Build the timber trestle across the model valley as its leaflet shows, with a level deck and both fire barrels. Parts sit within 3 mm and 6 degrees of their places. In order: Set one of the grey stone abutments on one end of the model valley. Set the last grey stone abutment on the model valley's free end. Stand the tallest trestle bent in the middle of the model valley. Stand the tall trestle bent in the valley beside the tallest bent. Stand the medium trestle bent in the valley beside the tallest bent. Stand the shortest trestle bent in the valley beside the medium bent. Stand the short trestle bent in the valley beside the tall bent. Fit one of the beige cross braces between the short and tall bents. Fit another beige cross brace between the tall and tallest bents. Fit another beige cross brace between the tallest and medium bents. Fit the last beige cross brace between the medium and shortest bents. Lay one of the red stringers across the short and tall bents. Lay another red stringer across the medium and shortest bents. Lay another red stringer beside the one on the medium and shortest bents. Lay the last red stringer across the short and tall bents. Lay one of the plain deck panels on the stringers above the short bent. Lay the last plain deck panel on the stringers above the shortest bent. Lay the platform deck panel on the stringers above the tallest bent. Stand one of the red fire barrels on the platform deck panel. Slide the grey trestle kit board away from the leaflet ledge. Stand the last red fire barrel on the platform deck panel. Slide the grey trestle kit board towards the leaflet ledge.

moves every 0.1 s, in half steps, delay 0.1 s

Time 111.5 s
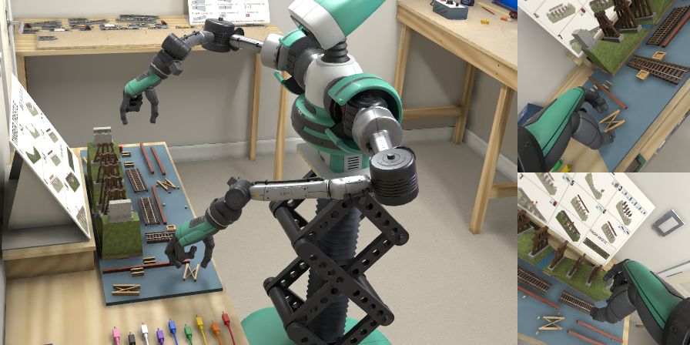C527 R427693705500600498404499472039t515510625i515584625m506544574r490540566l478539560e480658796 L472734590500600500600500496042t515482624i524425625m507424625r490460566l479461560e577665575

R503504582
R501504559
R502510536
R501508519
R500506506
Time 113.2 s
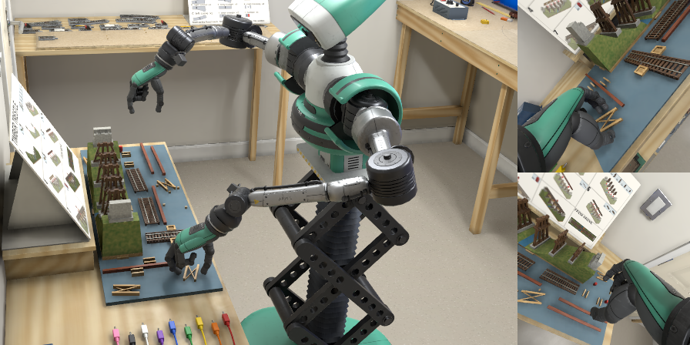C527 R428695722500600499404500472039t515510625i515584625m506544574r490540566l478539560e488659806 L472739590500600500600500496042t515482624i524425625m506424625r490460566l479461560e575665575

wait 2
Lt500498500i500502500m500502500
Lt500492500i500507500m500508500
Lt500498500i500502500m500502500
Lt500494500i500502500m500502500r500500499l500499498
Lt500493499i500501499m500501499r500500497l501500497
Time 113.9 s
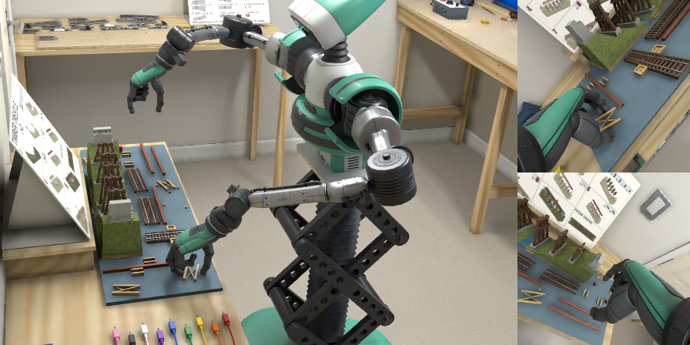C527 R428695722500600499404500472039t515510625i515584625m506544574r490540566l478539560e489660806 L472739590500600500600500496036t515480624i524429625m506429625r490460566l479461560e575665575

Li500502500
Lr500500497l501500497
Lr500500497
Lt501496499i500501500m500501500l500499498
Lt500497500i500501500r500499498l500499498
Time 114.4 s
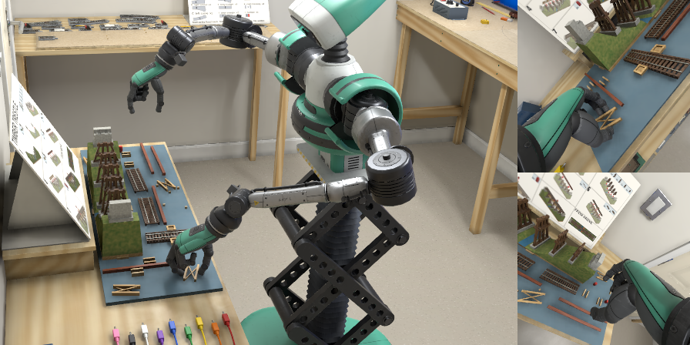C527 R428695722500600499404500472039t515510625i515584625m506544574r490540566l478539560e489660806 L472740590500600500600500496029t515475624i524431625m506430624r490460561l479461556e575665575

L502498501
L502492501m500501500r499499499l500499499
L500478500t500497500i500502500m500502500r499499499
L498462501500498500500i500503500
L494444505498494499500m500503500
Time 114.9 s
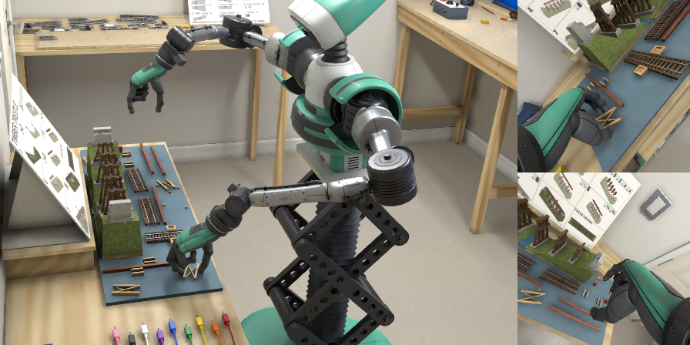C527 R428695722501600499404500472039t515510625i515584625m506544574r490540566l478539560e488660806 L472737590500600500600500497028t515474624i524431625m506431625r490459559l479459554e576665575

L488426511496492499500t500496499
L475410522494490500500t500495499i499503499
L460404536494488500500
L444406548494488500500m500503499
L432416559494488498500e415468504
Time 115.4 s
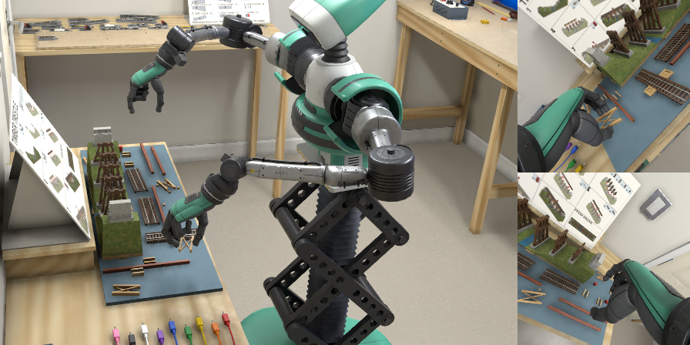C527 R428695722500600499404500472039t515510625i515584625m506544574r490540566l478539560e489659806 L466717595500600496600501505027t515474624i523432625m506432625r490459559l478459554e570661575

L422430567494486498500e394462514
L416442571492486498500
L413452574494486500500
L411458576494486500500
L410466578494486500500
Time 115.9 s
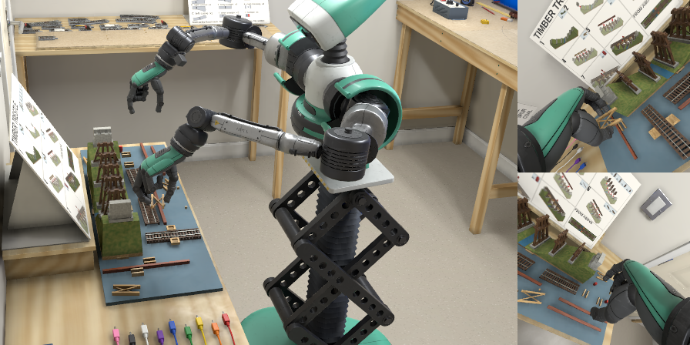C527 R428695722500600499404500472039t515510625i515584625m506544574r490540566l478539560e488660806 L446701612502600492599500517027t515474624i523432625m506432625r490459559l478459554e542653582

L408472579492486500500e387474573
L413482574494488500500e399474579
L424494567494490500500
L444510548496492501500
L467528528498494501500
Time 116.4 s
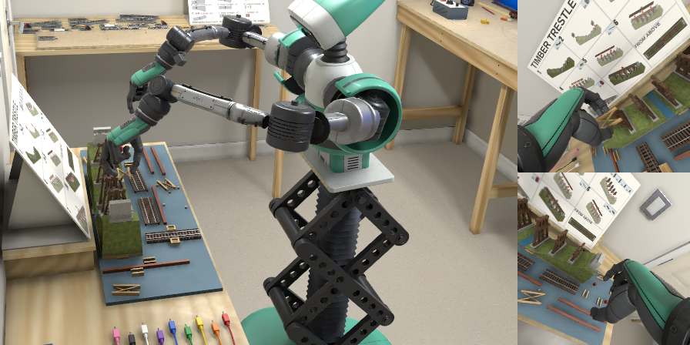C527 R428695722500600499404500472039t515510625i515584625m506544574r490540566l478539560e489659806 L425696630504599487596499527027t515474624i523432625m506432625r490459559l478459554e518648600

L485532510498496501500
L496524501
L501512498
hold
hold
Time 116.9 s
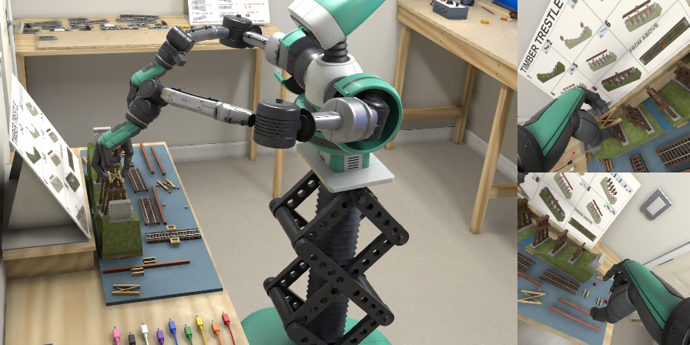C527 R428695722500600499404500472039t515510625i515584625m506544574r490540566l478539560e489659806 L422701632504599486595500530027t515474624i523432625m506432625r490459559l478459554e516650602

L500500500
hold
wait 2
L500502500
L498506499502500499500
L498510499
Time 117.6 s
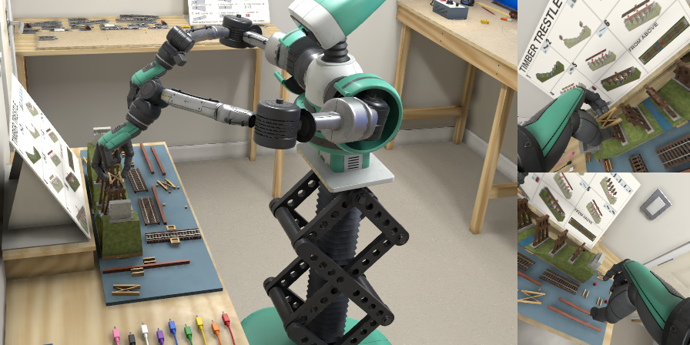C527 R428695722500600499404500472039t515510625i515584625m506544574r490540566l478539560e489659806 L421702632505599486595500530027t515474624i523432625m506432625r490459559l478459554e516651602

L498510499
L499510502
L499510502
L501508504
L499506504506500502500
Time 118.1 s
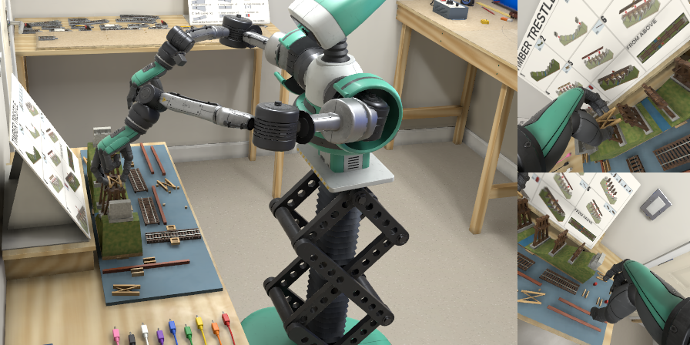C527 R428695722500600499404500472039t515510625i515584625m506544574r490540566l478539560e489659806 L421705633505599487595499530027t515474624i523432625m506432625r490459559l478459554e515652602

L499504502512500503500
L501506496517500505500
L504508495521500506500
L502510494517500505500
L501512496510500503500
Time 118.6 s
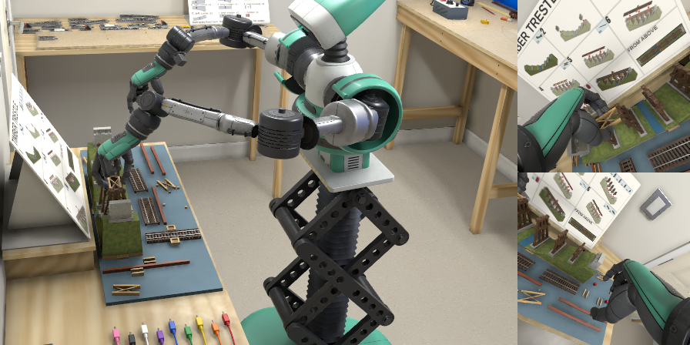C527 R428695722500600499404500472039t515510625i515584625m506544574r490540566l478539560e489659806 L421707633501600500596499530027t515474624i523432625m506432625r490459559l478459554e519655598

L501512498
L502512501502500501500
L502512501
L501512498t501494499i500502500
L501512498
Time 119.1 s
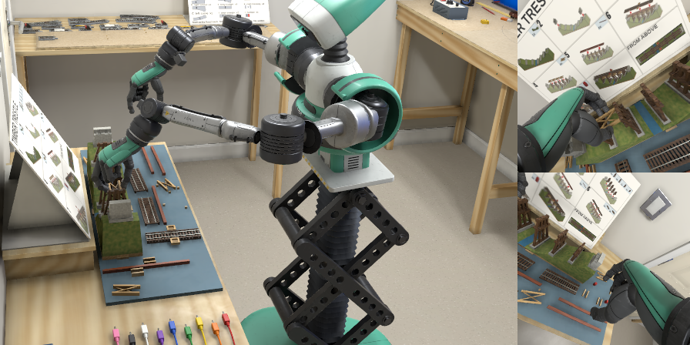C527 R428695722500600499404500472039t515510625i515584625m506544574r490540566l478539560e489659806 L421710632500600502596499530027t515474624i523432625m506432625r490459559l478459554e519657597

L500512500
L500510500e498498501
L500506500
L500504500
L502504501
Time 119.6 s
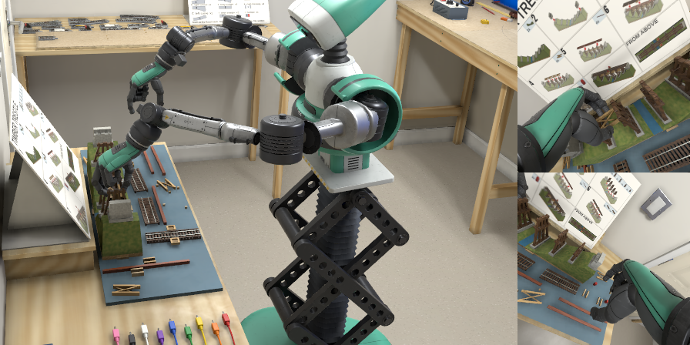C527 R428695722501600499404500472039t515510625i515584625m506544574r490540566l478539560e488660806 L421712632500600502596499530027t515474624i523432625m506432625r490459559l478459554e519657597

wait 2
L500502500
Lt500496499
Lt500498500i500501500m500501500
Lt500501500i500499500m500499500
hold
Lt500502500i500498500m500498500
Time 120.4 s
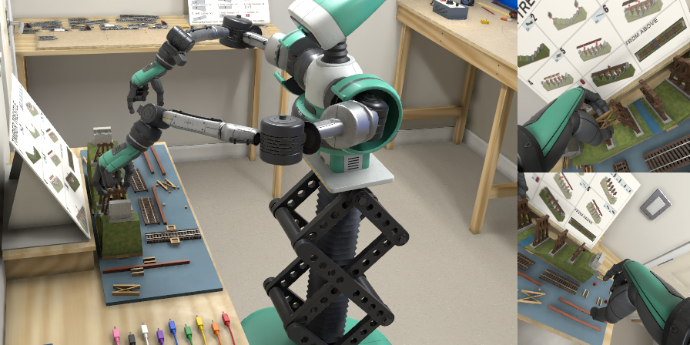C527 R428695722500600499404500472039t515510625i515584625m506544574r490540566l478539560e488660806 L421713632500600502595499530028t515475624i524431625m506431625r490459559l478459554e519658597

Lt500502500i500497500m500497500
Lt500504500i500496500m500496500
Lt500504500r500500502l500500502
Li500498500r500502503
Lr500502504l500500503
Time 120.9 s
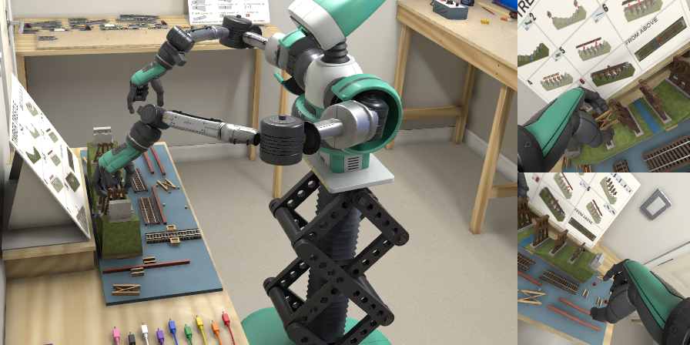C527 R428695722500600499404500472039t515510625i515584625m506544574r490540566l478539560e488660806 L421713632500600502596499530037t515479624i524427625m506427625r490459560l478459555e519658597

hold
L500492500r500500502
L500484500m500499500r500500502l500500501
L500470500
L502458501r500500502
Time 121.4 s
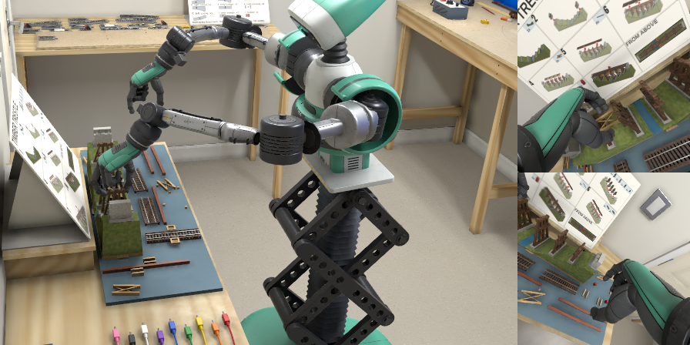C527 R428695722500600499404500472039t515510625i515584625m506544574r490540566l478539560e488660806 L421711632500600502596499530038t515480624i524426625m506426625r490460564l478459557e519657597

L505440489500490500500r500499501l500501501
L513430470500478500500t500502500i500499500m500499500
L527444437500462500500i500498500e524470482
L539470403498448499500l501500501e535476473
L549494383499440498500l501500501e539492468
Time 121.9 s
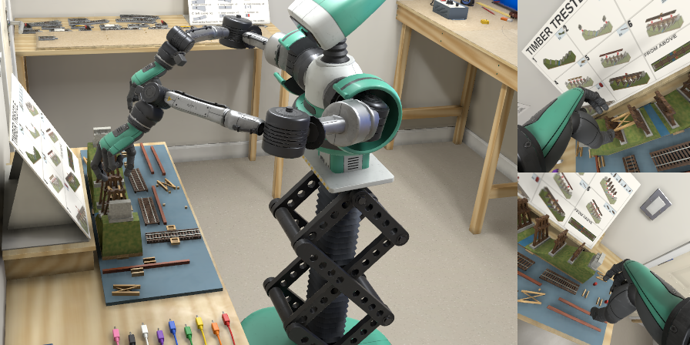C527 R428695722501600499404500472039t515510625i515584625m506544574r490540566l478539560e488660806 L425698624500600502588499547041t515481624i524425626m506425625r490460566l478460558e524651594

L552508376501436498500e539502468
L552522376500436500500l500501501e536506471
L547526376498436499500e530506478
L542538381498436499500e519514485
L536558386499436498500e504524493
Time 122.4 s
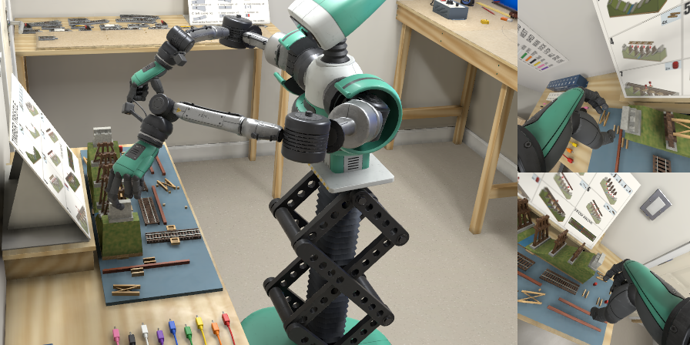C527 R428695722500600499404500472039t515510625i515584625m506544574r490540566l478539560e488660806 L437701593499600502551499586042t515481624i524425626m506425625r490460566l478461560e532652587

L520576397499438498500e486528506
L505594412499438498500
L489598438498444499500
L482596463498452499500
L484578485498470499500
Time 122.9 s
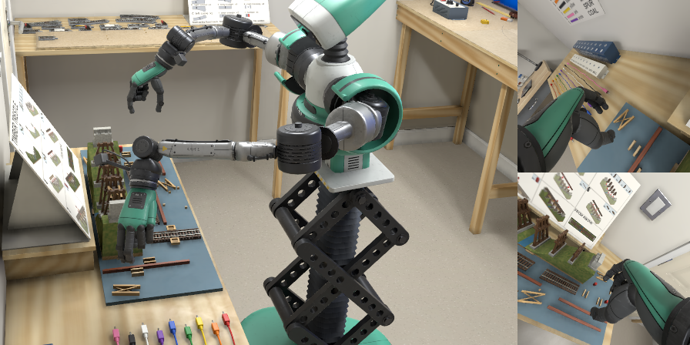C527 R428695722500600499404500472039t515510625i515584625m506544574r490540566l478539560e489659806 L440722571499600502501498600042t515481624i524425625m506425625r490460566l478461560e523662593

L492560498
L498540501498498501500
L500524500
L500510500
hold
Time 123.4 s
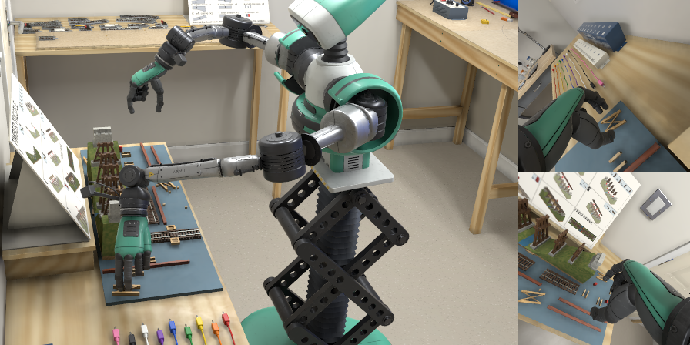C527 R428695722500600499404500472039t515510625i515584625m506544574r490540566l478539560e489659806 L438734570499600500491500600042t515481624i524425626m506425625r490460566l478461560e520667596

hold
hold
hold
L500506500
L499512502
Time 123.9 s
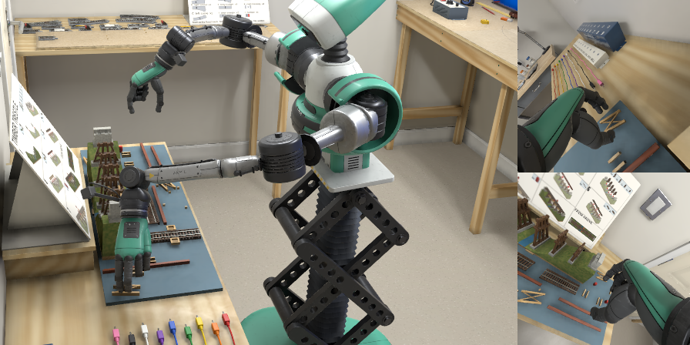C527 R428695722500600499404500472039t515510625i515584625m506544574r490540566l478539560e489659806 L438734570499600500491500600042t515481624i524425626m506425625r490460566l478461560e520667596

L499518502
L499518502
L500518500
L500514500
L500508500
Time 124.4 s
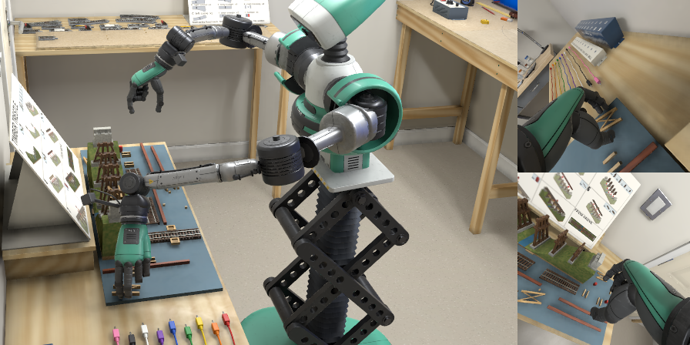C527 R428695722500600499404500472039t515510625i515584625m506544574r490540566l478539560e489659806 L438739570499600500491500600042t515481624i524425625m506425625r490460566l478461560e519670597

L500506500
hold
Lt500494500i500506500m500505500
Lt500489500i500511500m500510500
Lt500496500i500502500m500501500l501500499
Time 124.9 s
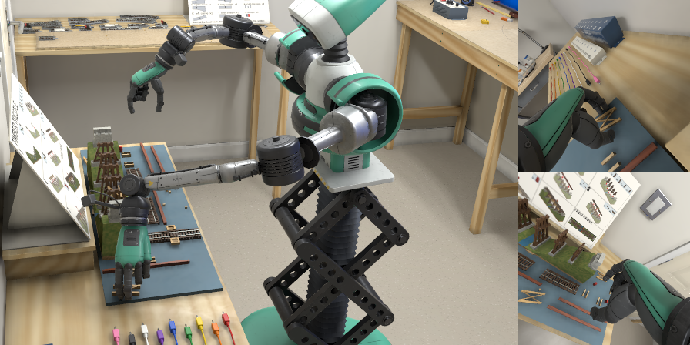C527 R428695722500600499404500472039t515510625i515584625m506544574r490540566l478539560e489659806 L438739570499600500491500600035t515478624i524427626m506429625r490460566l478461560e519670597

Lt501494499i500504499m500502500r500500497l501500497
Lt501495499i499504499m500502499
Lt501494499i500505499r500500497
Lr500500497l500500498
Ll500500498
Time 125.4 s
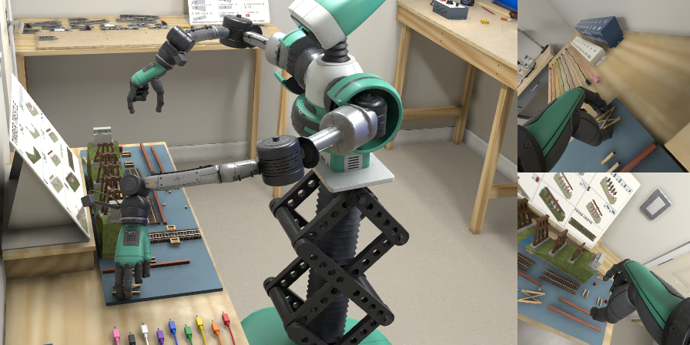C527 R428695722500600499404500472039t515510625i515584625m506544574r490540566l478539560e489659806 L438739570499600500491500600027t515474624i524431625m506431625r490460562l479461557e519670597

Lr500499497l500499498
L500502500l500499498e498494501
L500496500
L500488500
L500470500500506500500
